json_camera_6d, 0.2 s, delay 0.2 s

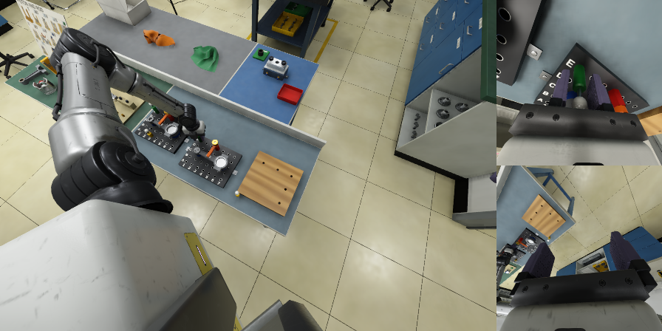R 411 50 226, 0 36 93, 54 78 -30, 94. L -258 -150 864, 0 36 93, 100 -1 0, 32. Base. Head 57 69. Camera 794, 0 -36 -93
{"right": {"position": [0.411, 0.050, 0.226], "rotation": [0.842, -0.504, 0.194, 0.540, 0.785, -0.304], "gripper": 0.094}, "left": {"position": [-0.258, -0.150, 0.864], "rotation": [-0.008, -0.932, 0.361, 1.000, -0.008, 0.003], "gripper": 0.032}, "base": [0.000, 0.000, 0.000], "head": [1.001, 1.201]}

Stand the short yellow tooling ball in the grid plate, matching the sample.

{"right": {"position": [0.411, 0.050, 0.226], "rotation": [0.842, -0.504, 0.194, 0.540, 0.785, -0.304], "gripper": 0.094}, "left": {"position": [-0.254, -0.168, 0.808], "rotation": [-0.009, -0.933, 0.361, 1.000, -0.008, 0.004], "gripper": 0.036}, "base": [0.000, 0.000, 0.000], "head": [0.999, 1.201]}
